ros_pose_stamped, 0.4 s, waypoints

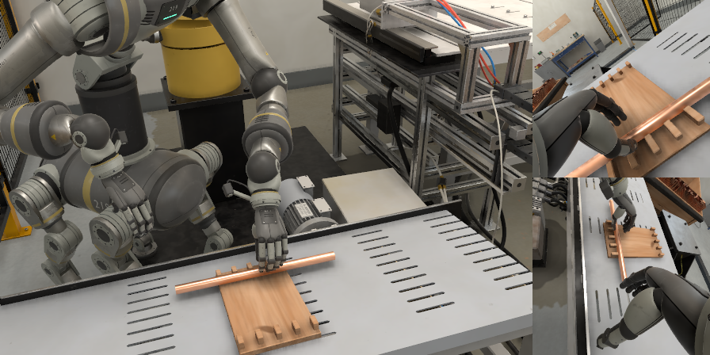R 380 -316 159, -28 0 -96, 96 0 -28, 74, tips 13 -4 104, 18 82 106, 3 84 105, -10 84 102, -24 83 88. L 633 -218 58, -3 -21 -98, -68 72 -13, 30, tips 13 -18 105, 17 -61 105, 3 -61 105, -10 -61 102, -23 -63 91. Camera 1093 -914 749, -46 73 -50, 87 50 -6
right_pose: {position: {x: 0.3805, y: -0.3163, z: 0.1594}, orientation: {x: -0.700, y: -0.700, z: 0.100, w: 0.101}}
right_gripper: {position: 0.0744}
right_thumb: {thumb_x: 0.0127, thumb_y: -0.0041, thumb_z: 0.1045}
right_index: {index_x: 0.0177, index_y: 0.0822, index_z: 0.1055}
right_middle: {middle_x: 0.0033, middle_y: 0.0836, middle_z: 0.1052}
right_ring: {ring_x: -0.0105, ring_y: 0.0836, ring_z: 0.1022}
right_little: {little_x: -0.0237, little_y: 0.0832, little_z: 0.0881}
left_pose: {position: {x: 0.6326, y: -0.2180, z: 0.0576}, orientation: {x: 0.362, y: -0.926, z: 0.091, w: 0.053}}
left_gripper: {position: 0.0302}
left_thumb: {thumb_x: 0.0131, thumb_y: -0.0179, thumb_z: 0.1046}
left_index: {index_x: 0.0174, index_y: -0.0606, index_z: 0.1052}
left_middle: {middle_x: 0.0029, middle_y: -0.0608, middle_z: 0.1051}
left_ring: {ring_x: -0.0100, ring_y: -0.0610, ring_z: 0.1020}
left_little: {little_x: -0.0233, little_y: -0.0630, little_z: 0.0915}

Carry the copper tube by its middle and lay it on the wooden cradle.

right_pose: {position: {x: 0.4044, y: -0.3069, z: 0.1545}, orientation: {x: -0.735, y: -0.667, z: 0.087, w: 0.083}}
right_gripper: {position: 0.0418}
right_thumb: {thumb_x: 0.0127, thumb_y: 0.0135, thumb_z: 0.1043}
right_index: {index_x: 0.0176, index_y: 0.0648, index_z: 0.1053}
right_middle: {middle_x: 0.0034, middle_y: 0.0647, middle_z: 0.1053}
right_ring: {ring_x: -0.0105, ring_y: 0.0657, ring_z: 0.1022}
right_little: {little_x: -0.0227, little_y: 0.0713, little_z: 0.0919}
left_pose: {position: {x: 0.6299, y: -0.1850, z: 0.1108}, orientation: {x: 0.362, y: -0.927, z: 0.088, w: 0.047}}
left_thumb: {thumb_x: 0.0129, thumb_y: -0.0176, thumb_z: 0.1047}
left_index: {index_x: 0.0174, index_y: -0.0605, index_z: 0.1053}
left_middle: {middle_x: 0.0030, middle_y: -0.0604, middle_z: 0.1051}
left_ring: {ring_x: -0.0100, ring_y: -0.0611, ring_z: 0.1019}
left_little: {little_x: -0.0236, little_y: -0.0625, little_z: 0.0914}
